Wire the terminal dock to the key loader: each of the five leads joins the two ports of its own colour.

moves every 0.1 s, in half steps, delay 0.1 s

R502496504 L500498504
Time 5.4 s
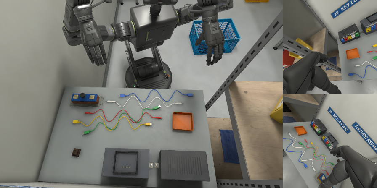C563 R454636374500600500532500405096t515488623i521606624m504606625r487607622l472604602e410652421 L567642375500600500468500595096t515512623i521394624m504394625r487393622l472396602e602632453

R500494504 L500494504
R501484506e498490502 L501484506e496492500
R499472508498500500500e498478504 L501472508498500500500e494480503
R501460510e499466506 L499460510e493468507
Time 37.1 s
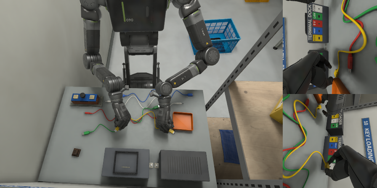C563 R467704310461574445578495438005t514532624i516559626m507545563r489543556l478542551e423693408 L533718311553572455560505580013t504472623i516433625m507456574r490460566l479461560e586675397

L514530495t516500502i499500500
Lt519500502
Lt522500502
Lt524499502
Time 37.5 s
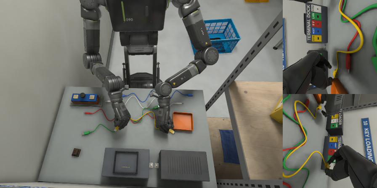C563 R467703310461573445578495438005t514532624i516559626m507545563r489543556l478542551e423693408 L533718311554571455560504580013t503473623i515433625m507456574r490460566l479461560e585675396

Lt526499502
L514524497t528498501
L512516497t529498501
L512508499
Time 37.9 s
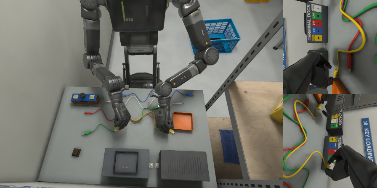C563 R467704310461573445578495438005t514532624i516559626m507545563r489543556l478542551e423693408 L533717310554571456560504580013t509473624i515433625m507456574r490460566l479461560e586675396

L508504499t526498500
L504504502t524498499e510494501
hold
hold
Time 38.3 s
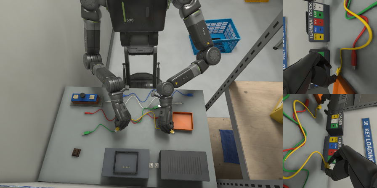C563 R468704310461574445578495438005t514532624i516559626m507545563r489543556l478542551e423693408 L534715310553572456560504580010t522470624i515433625m507456574r490460566l479461560e587673395

hold
Lt513503500
L504504500t504505501
L502488502502500504500t499504501
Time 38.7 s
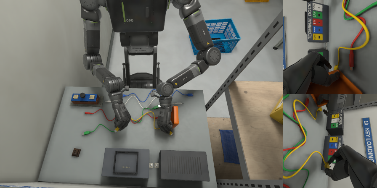C563 R468704309461574445578495438005t514532624i516559626m507545563r489543556l478542551e423693408 L534717310553573456560504580010t533470624i515433625m507456574r490460566l479461559e587673396

L502474502505500506500t496505501r500500501
L500470500503502506500t491503501
L498480502t487500500
Lt487499500
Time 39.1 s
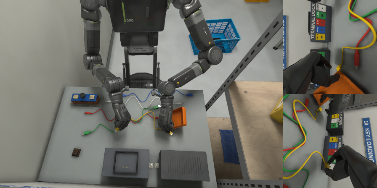C563 R468704309461574445578495438005t514532624i516559626m507545563r489543556l478542551e423693408 L535713310551575458561504579015t524475625i515433625m507456574r490460566l479461560e589672395

hold
Lt494499500
L496500502500502500500t497499500
L490508505498512498500
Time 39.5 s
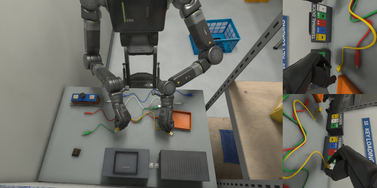C563 R468704309461574445578495438005t514532624i516559626m507545563r489543556l478542551e423693408 L534713310550575457561504579013t515473625i515433625m507456574r490460566l479461560e589672395

L483518510498522498500
L481526512496526496500
L485528510498522498500
L494532503498514498500t503499500
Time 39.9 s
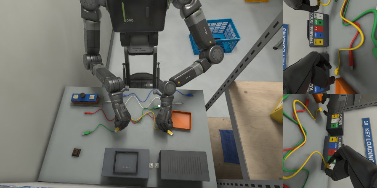C563 R468704310461574445578495438005t514532624i516559626m507545563r489543556l478542551e423693408 L531716311545573449572505570015t508474624i515433625m507456574r490460566l479461560e591672397

L505534493t508498500
L508530495t513499500
Lt516502501
Lt518504502
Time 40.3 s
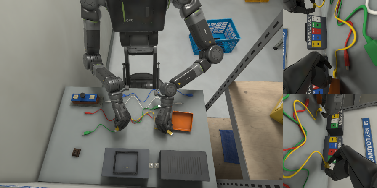C563 R468704310461574445578495438005t514532624i516559626m507545563r489543556l478542551e423693408 L531718310544572446574505567008t504468621i515433625m507456574r490460566l479461560e590673397

Lt520505503
Lt522506503
L503512506t524507503
L503508506t526508503
L501502508t527509502
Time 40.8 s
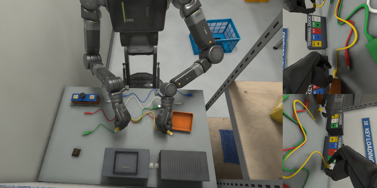C563 R468704310461574445578495438005t514532624i516559626m507545563r489543556l478542551e423693408 L531717309544572446574505567008t508468623i515433625m507456574r490460566l479461560e591672397

L501500512t526509502
L499498514t524509501
L501500514t522507500
L499498514t518508500
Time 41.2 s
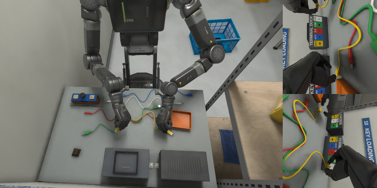C563 R468704309461574445578495438005t514532624i516559626m507545563r489543556l478542551e423693408 L532715309544572446574505567010t519470624i515433625m507456574r490460566l479461560e592671397

L498496516t515509500
L498494516
Rt502513496i503486495 L499492514t511511501
L501482506t492501501
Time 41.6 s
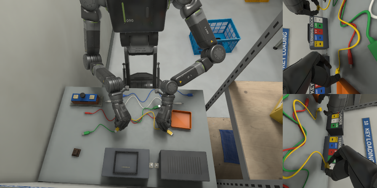C563 R468704310461574445578495438005t514532624i516559626m507545563r489543556l478542551e423693408 L531714312544573447574505567019t533478624i515433625m507456574r490460566l479461560e592671398

L500478502t484496500
L500478500t483494500
L500476500
L498482502
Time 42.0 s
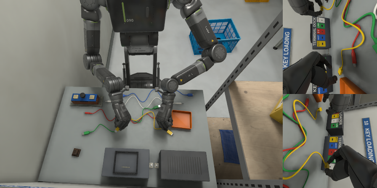C563 R468704309461574445578495438005t513532624i517558626m507545563r489543556l478542551e423693408 L532710312544573448573505568014t516474625i515433625m507456574r490460566l479461560e593670397

L500488502500500500500
Le502492496
hold
hold
